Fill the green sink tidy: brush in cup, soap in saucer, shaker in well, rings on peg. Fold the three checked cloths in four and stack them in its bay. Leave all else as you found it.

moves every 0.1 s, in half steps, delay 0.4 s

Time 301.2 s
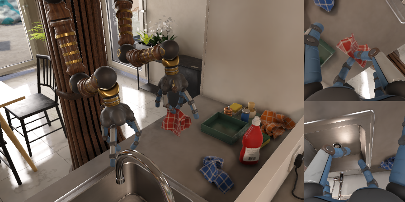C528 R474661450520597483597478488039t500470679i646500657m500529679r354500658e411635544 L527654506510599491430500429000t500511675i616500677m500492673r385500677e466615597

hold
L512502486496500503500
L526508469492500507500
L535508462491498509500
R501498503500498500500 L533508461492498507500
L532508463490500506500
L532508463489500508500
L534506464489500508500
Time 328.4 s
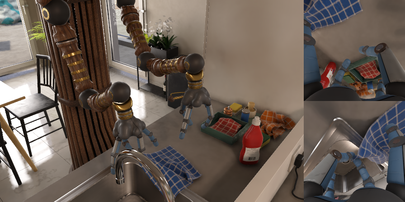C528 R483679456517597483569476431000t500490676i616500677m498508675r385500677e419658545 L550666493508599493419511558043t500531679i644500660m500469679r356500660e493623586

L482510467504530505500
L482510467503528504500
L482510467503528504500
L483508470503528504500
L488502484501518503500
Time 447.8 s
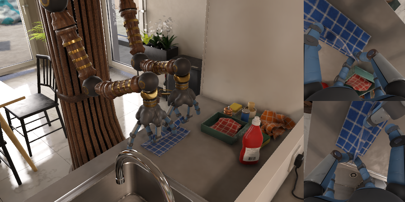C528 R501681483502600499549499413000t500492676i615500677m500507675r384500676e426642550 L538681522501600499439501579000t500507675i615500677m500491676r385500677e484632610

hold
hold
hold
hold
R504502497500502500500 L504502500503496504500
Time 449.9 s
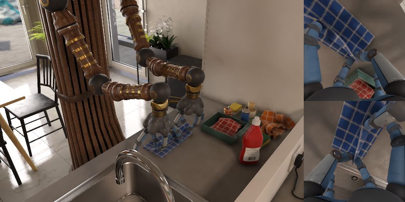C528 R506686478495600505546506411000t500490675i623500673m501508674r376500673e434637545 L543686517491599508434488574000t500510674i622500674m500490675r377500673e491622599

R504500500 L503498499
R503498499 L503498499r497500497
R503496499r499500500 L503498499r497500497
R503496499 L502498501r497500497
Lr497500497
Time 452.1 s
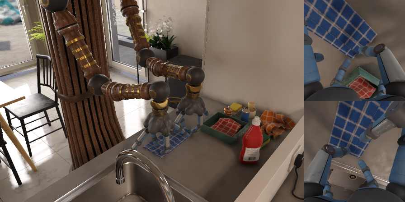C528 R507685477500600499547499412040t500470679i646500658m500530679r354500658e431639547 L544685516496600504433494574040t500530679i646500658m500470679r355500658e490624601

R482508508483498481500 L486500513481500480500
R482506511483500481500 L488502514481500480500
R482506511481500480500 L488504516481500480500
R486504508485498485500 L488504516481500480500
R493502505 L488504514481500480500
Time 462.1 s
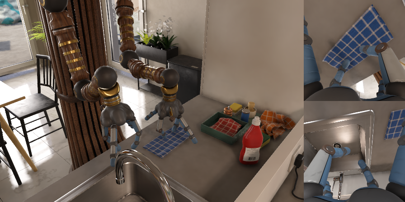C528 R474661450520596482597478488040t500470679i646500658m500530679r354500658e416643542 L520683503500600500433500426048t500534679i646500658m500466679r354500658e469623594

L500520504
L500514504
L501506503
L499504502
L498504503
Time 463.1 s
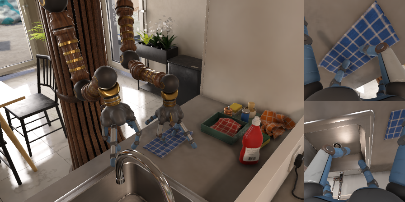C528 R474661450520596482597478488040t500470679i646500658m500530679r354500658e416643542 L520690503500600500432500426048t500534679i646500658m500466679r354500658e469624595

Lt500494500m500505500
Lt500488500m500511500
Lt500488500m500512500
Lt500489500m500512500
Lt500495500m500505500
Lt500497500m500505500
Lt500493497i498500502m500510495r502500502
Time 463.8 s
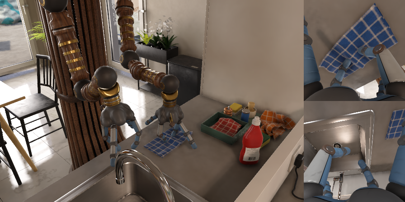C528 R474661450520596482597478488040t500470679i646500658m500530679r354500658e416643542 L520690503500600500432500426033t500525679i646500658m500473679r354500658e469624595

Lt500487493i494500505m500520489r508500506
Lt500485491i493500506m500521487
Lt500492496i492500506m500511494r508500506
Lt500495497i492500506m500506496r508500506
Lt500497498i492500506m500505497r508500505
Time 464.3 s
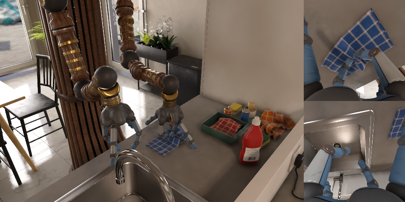C528 R474661450520596482597478488040t500470679i646500658m500530679r354500658e416643542 L520691503500600500432500426009t500514677i645500658m500486677r355500658e469624595

Lt500498499i492500505m500503499r508500505
Lt500494497i492500505m500509496r508500505
Lt500487492i493500504m500517488r506500504
Lt500485491i492500505m500519487r507500504
Li492500504m500520487r508500504
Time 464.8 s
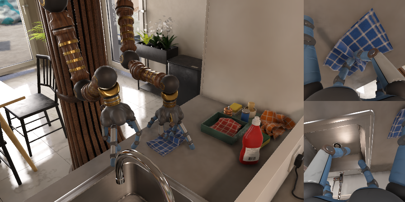C528 R474661450520596482597478488040t500470679i646500658m500530679r354500658e416643542 L520691503500600500432500426001t500511676i633500668m500490674r369500668e469624595

Lr508500504
Li496500502m500520486
Lt500485490i496500502
L498496503r502500501
L498488503
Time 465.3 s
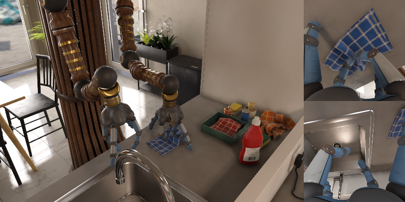C528 R474661450520596482597478488040t500470679i646500658m500530679r354500658e416643542 L520691503500600500432500426000t500510676i620500675m500491675r381500675e469624595

L501484503
L501482503
L501482503
L499482502
L498484503
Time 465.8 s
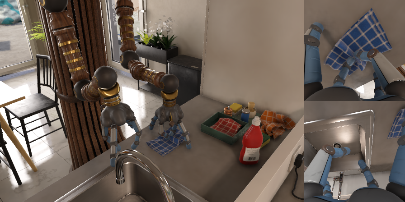C528 R474661450520596482597478488040t500470679i646500658m500530679r354500658e416643542 L520689503500600500432500426000t500510676i616500677m500491675r384500677e469624595

L498484503
L500486504
hold
hold
hold
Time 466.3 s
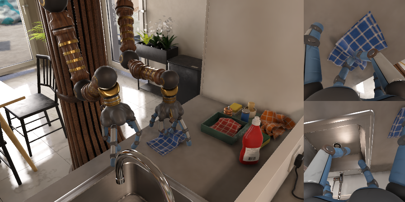C528 R474661450520596482597478488040t500470679i646500658m500530679r354500658e416643542 L520685503500600500432500426000t500510676i616500677m500491675r384500677e469623595

L499498502
L499494502
L501486503
L500482504
L498480503
L499480502
L501482503
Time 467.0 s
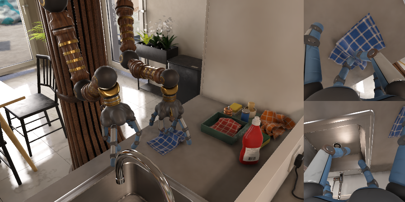C528 R474661450520596482597478488040t500470679i646500658m500530679r354500658e416643542 L520683503500600500432500426000t500510676i616500677m500491675r384500677e469623594

L501482503
L499480502
L499478502
L501474503
L501472503498500499500
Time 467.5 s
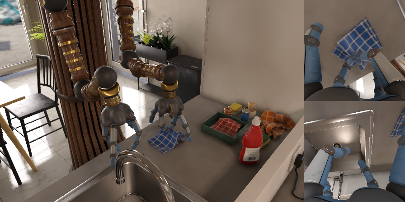C528 R474661450520596482597478488040t500470679i646500658m500530679r354500658e416643542 L520678503500600500432500426000t500510676i616500677m500491675r384500677e469623593

L501472503
L502472501499500497500
L502472501
L501472503
L502470501498500499500
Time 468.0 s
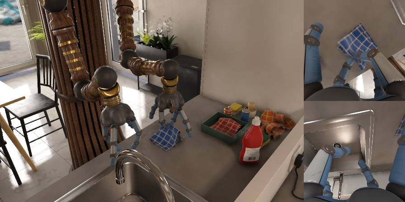C528 R474661450520596482597478488040t500470679i646500658m500530679r354500658e416643542 L520672503500600499432500426000t500510676i616500677m500491675r384500677e468622593

L502472501
L501472503
L501478503
L499490502498500499500
hold
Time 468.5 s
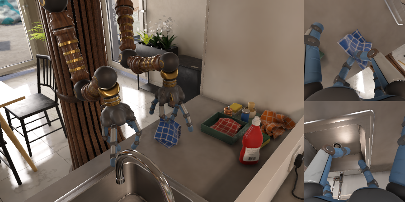C528 R474661450520596482597478488040t500470679i646500658m500530679r354500658e416643542 L521664502502600498432500426000t500510676i616500677m500491675r384500677e468620591

hold
L500498504
hold
hold
hold
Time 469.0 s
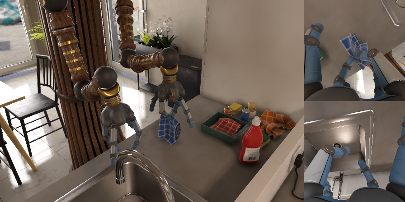C528 R474661450520596482597478488040t500470679i646500658m500530679r354500658e416643542 L521661502502600497432500426000t500510676i616500677m500491675r384500677e468620591

hold
hold
hold
hold
hold
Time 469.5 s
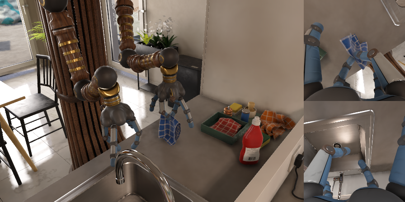C528 R474661450520596482597478488040t500470679i646500658m500530679r354500658e416643542 L521661502502600498432500426000t500510676i616500677m500491675r384500677e468620591

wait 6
L515496490498502503500
L529494477494502506500
L534492471494500506500
L533494475494502506500
R498498503 L533492475492502507500
L533492475492500507500
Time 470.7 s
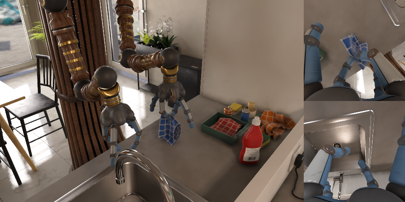C528 R474661450520596482597478488040t500470679i646500658m500530679r354500658e416643542 L522661501501600497432499427000t500510676i616500677m500491675r384500677e469619590

L538496478493502508500
L540500477492502507500
L540502477493500505500
L541502480493502505500
L542500478492502507500
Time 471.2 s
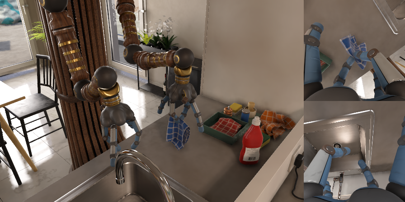C528 R474661450520596482597478488040t500470679i646500658m500530679r354500658e415643542 L532659492494599492431490428000t500510676i616500677m500491675r384500677e479609582

L542502482492502507500
L542510503489500508500
L542518523488500509500
L542520531488500509500
L543520533488500509500
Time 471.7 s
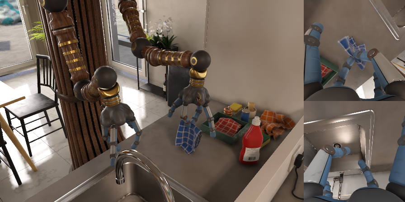C528 R474661450520596482597478488040t500470679i646500658m500530679r354500658e415643542 L544660484487598486431481430000t500510676i616500677m500491675r384500677e491598577

L543522533488498509500
L541520530488498509500
L536514529491498504500
L532508529494498499500
L527506529494498499500
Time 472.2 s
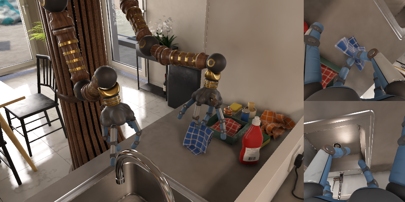C528 R474661450520596482597478488040t500470679i646500658m500530679r354500658e415643542 L555665489479595478433469433000t500511676i616500677m500491675r384500677e498600581

L526506528494498499500e508504507
L528506527495498497500
L528506527495498497500
L527508529495498497500
L529508530495498497500
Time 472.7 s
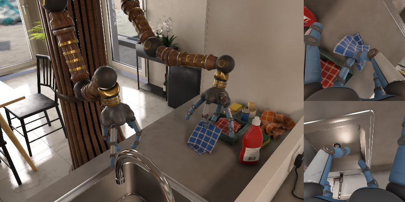C528 R474661450520596482597478488040t500470679i646500658m500530679r354500658e415643542 L565670496476592469435461435000t500511676i616500677m500491674r384500677e502604586

L530506528496498500500
L528504527496498500500
L525504525
L522504526
L520502525501500498500
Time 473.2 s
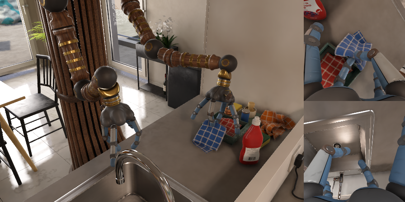C528 R474661450520596482597478488040t500470679i646500658m500530679r354500658e415643542 L573672502479591464435459435000t500511676i616500677m500491674r384500677e503607590

L520504525
L522504526503500499500
L522502526
L520502525
L520502525503500499500
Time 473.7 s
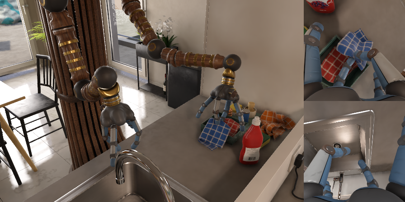C528 R474661450520596482597478488040t500470679i646500658m500530679r354500658e415643542 L580673509479591463436459435000t500511676i616500677m500491674r384500677e507608593

L520502525
L520502522501500498500
L512500516
hold
hold
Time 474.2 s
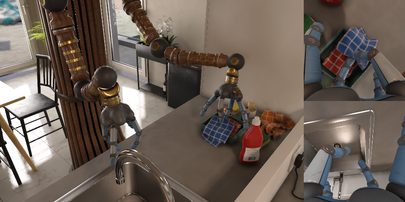C528 R474661450520596482597478488040t500470679i646500658m500530679r354500658e415643542 L587675516480591465435460435000t500511676i616500677m500491674r384500677e512607595

hold
hold
hold
hold
hold
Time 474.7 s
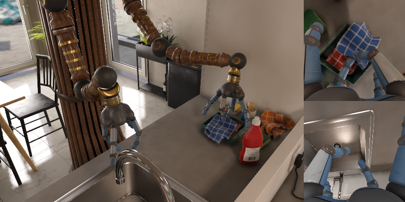C528 R474661450520596482597478488040t500470679i646500658m500530679r354500658e415643542 L589675518480592465435461435000t500511676i616500677m500491674r384500677e513607596

hold
L505500507501502498500
L509500512504504497500
L512500516504502497500
L512500516504502497500
L512502516504502497500
L512500516502502497500
L510500515502502497500
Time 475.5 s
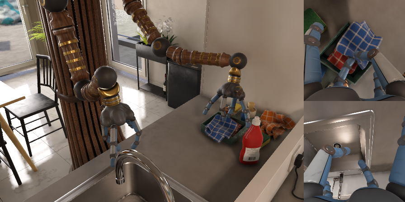C528 R474661450520596482597478488040t500470679i646500658m500530679r354500658e415643542 L590675519481593467434463435000t500511676i616500677m500491674r384500677e514607596

L508502514505502496500
L509502512505502496500
L508502511505502496500
L508504511505502496500
L508504511503502495500
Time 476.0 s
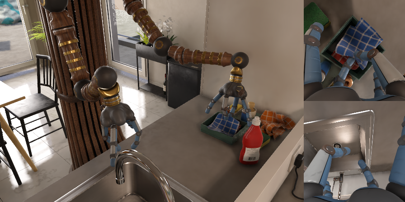C528 R474661450520596482597478488040t500470679i646500658m500530679r354500658e415643542 L594676523483594470432467435000t500511676i616500677m500491674r384500677e516606597

L506504510503502495500
L505504512
L502502508502500497500
L500498504501500498500
hold
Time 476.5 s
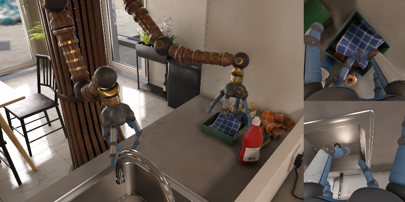C528 R474661450520596482597478488040t500470679i646500658m500530679r354500658e415643542 L596678525486596475429472435000t500511676i616500677m500491674r384500677e517606597

hold
L499498502
L498496499t500491494i507500496m500512492r492500496
L498494499t500502499i517500491m500498499r483500491
L497496501t500510502i521500487m500488504r478500487
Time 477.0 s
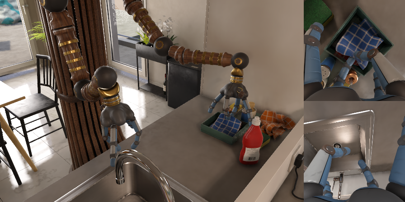C528 R474661450520596482597478488040t500470679i646500658m500530679r354500658e415643542 L597678526488596476428475435000t500511676i616500677m500491674r384500677e516606597

Lt500512503i519500487m500486505r478500485
Li513500490r485500489
Lt500503501i510500492m500495502r492500493
hold
Lr497500498
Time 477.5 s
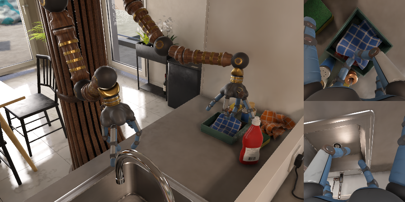C528 R474661450520596482597478488040t500470679i646500658m500530679r354500658e415643542 L597678525488596476428475435011t500516677i634500667m500486676r366500667e516606597

Lr495500496
Lr497500497
hold
hold
L498490503
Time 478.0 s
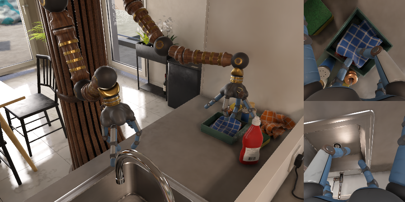C528 R474661450520596482597478488040t500470679i646500658m500530679r354500658e415643542 L597678525488596476428475435025t500522679i646500658m500478679r356500659e516606597

L496480503
L496476503
L497476501
L496476500
L496476500
L495470502
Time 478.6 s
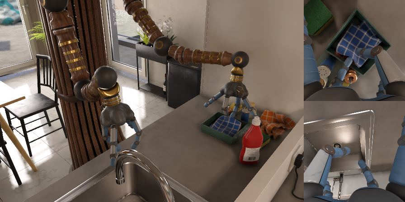C528 R474661450520596482597478488040t500470679i646500658m500530679r354500658e415643542 L597676525488596476428475435025t500522679i646500658m500478679r354500657e516606597

L492464502
L493462501
L493462501
L493462501
L492466502
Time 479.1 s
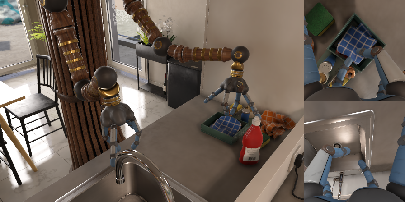C528 R474661450520596482597478488040t500470679i646500658m500530679r354500658e415643542 L596668525488596476428475435025t500522679i646500658m500478679r354500657e514606595

L495478502
hold
hold
hold
hold
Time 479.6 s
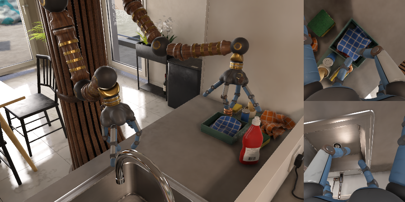C528 R474661450520596482597478488040t500470679i646500658m500530679r354500658e415643542 L594659524488596476428475435025t500522679i646500658m500478679r354500657e513605594

Lt500512504i495500504m500487504r505500504
Lt500541509i484500512m500459508r516500512
Lt500560507i472500518m500431505r528500518
Lt500570497i470500517m500432498r530500517
Lt500548492i478500510m500449491r522500510
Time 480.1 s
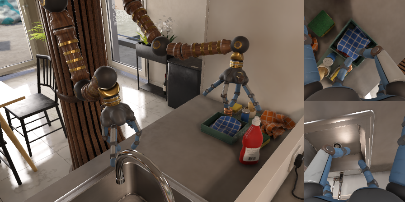C528 R474661450520596482597478488040t500470679i646500658m500530679r354500658e415643542 L594658524488596476428475435029t500524680i645500658m500476680r355500658e513605594

Lt500528491
hold
hold
Lt500501500r500500501
Lt500499500m500499500
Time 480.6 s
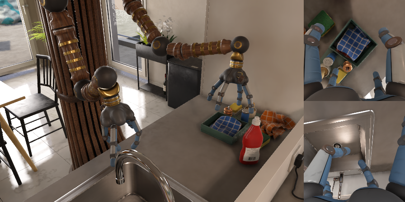C528 R474661450520596482597478488040t500470679i646500658m500530679r354500658e415643542 L594658524488596476428475435193t500607680i610500678m500395680r389500678e513605594

R501498503500502500500t500504500m500497500 L500496504t500494500i497500500m500504500r504500500
R500492504501510494500t500503499m500497499 L509488500498504495500t500489500i491500500m500510500r510500500
R500486504503518486500t500509496i496500503m500487495r502500502 L519478499499510490500t500488500i488500500m500513500r511500500
R500484504504522481500t500503500i501500500m500496500r500500499 L522472498497510489500t500490500i488500500m500512500r511500500
R499484506504522481500t500506497i498500502m500492496r501500501 L524472498497510489500t500493500i488500500m500512500r511500500
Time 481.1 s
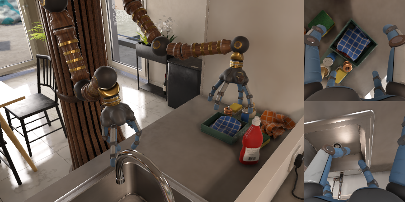C528 R474661450520596482597478488040t500470679i646500658m500530679r354500658e415643542 L594658524488596476428475435195t500610679i609500679m500390678r390500679e513605594

R497486505503522483500t500498502i503500498m500503502r499500499 L524474498498510487500t500495500i488500500m500512500r511500500
R500486504503522483500r496500496 L523474499498510487500t500495500i488500500m500512500r511500500
R502484505504520481500r497500497 L522474498497510489500t500494500i488500500m500512500r511500500
R501484507504520481500r497500497 L523472497497510489500t500492500i488500500m500512500r511500500
R499486506504522481500 L523474497497510489500t500492500i488500500m500512500r512500500
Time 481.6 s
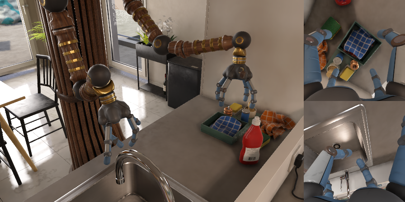C528 R474657450529594481589466470023t500478677i644500659m500521676r357500660e414644544 L600652523495597475421481442165t500594679i591500679m500409679r408500679e515603593

R499486506504522481500 L522474498497510489500t500491500i488500500m500512500r512500500
R500484504503522483500 L523474499498512487500t500491500i488500500m500512500r512500500
R500486504503522483500 L524472498498510487500t500490500i488500500m500512500r512500500
R501484507504520481500 L524474498497510489500t500491500i488500500m500512500r512500500
R501486507504520481500 L522474498495510488500t500489500i488500500m500512500r512500500
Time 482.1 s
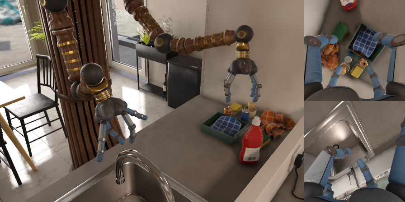C528 R475653451541588476573453451029t500475679i646500657m500524678r357500660e409646548 L606645521502596473414488451136t500583679i573500679m500427679r425500679e517601593

R501486507504522481500 L522474498495510488500t500488500i488500500m500512500r512500500
R501486507504522481500 L523474499498510487500t500488500i488500500m500512500r512500500
R502486505508518482500 L527480501501510489500t500488500i488500500m500512500r513500500
R502488505514514478500 L529486502502510492500t500488500i488500500m500512500r513500500
R502490505517514478500 L529486502502508492500t500488500i488500500m500512500r513500500
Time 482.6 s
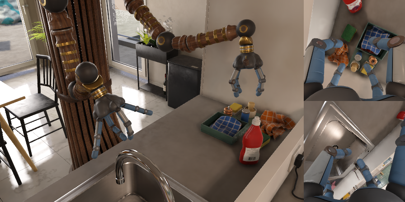C528 R476649451550581469550444434029t500475679i646500657m500524678r357500660e403648553 L614637519511595470408498462098t500565679i554500679m500447679r444500679e520598593

R502490508519514478500 L526488503503508490500t500488500i494500500m500505500r512500500
R502490508517512478500 L528486504501508489500t500488500i494500500m500505500r506500500
R502490508517512478500 L529486502500508491500t500488500i496500500m500504500r504500500
R504488509517514478500 L529486502502508492500t500498499i494500498m500506498r506500498
R505488507517514478500 L530488503503510490500t500493497i485500494m500515494r515500494
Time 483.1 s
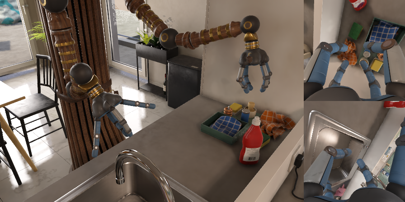C528 R477646453560574471527447420029t500475679i646500657m500524678r357500660e400648555 L622634519517594471405508470063t500546679i537500679m500463679r463500679e525594594

R502490508517512478500 L529486505503510490500t500496500i499500500m500501500r500500499
R501490507517512478500 L526488503502508492500t500493499i494500498m500506498r506500498
R502490508517514478500 L528488504502508492500t500489496i487500494m500513494r512500494
R502490508517514478500 L530486503501508489500t500501500i503500501m500497501r497500501
R502490508516512479500 L529486502501508489500t500504503i509500504m500491504r490500504
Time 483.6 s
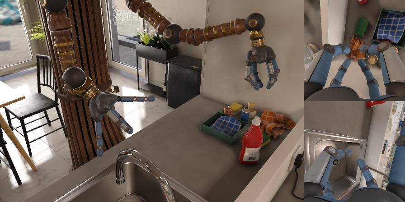C528 R478643454572565474505458409029t500475679i646500657m500524678r357500660e396649558 L631630518522593472404517479040t500533677i526500676m500474676r475500676e530588594

R502490508516512479500 L526486503503508490500
R504490509517514478500 L528486504502508492500
R502492508516514479500 L528490504502508492500
R501494507510508487500 L516492504501506494500
Lt500500499m500499500
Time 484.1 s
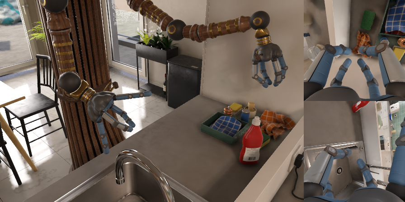C528 R479640455581553475486475404029t500475679i646500657m500524678r357500660e391650561 L639627518528592473404525488043t500533679i530500678m500470678r469500678e535583595

hold
R501498503
hold
hold
hold
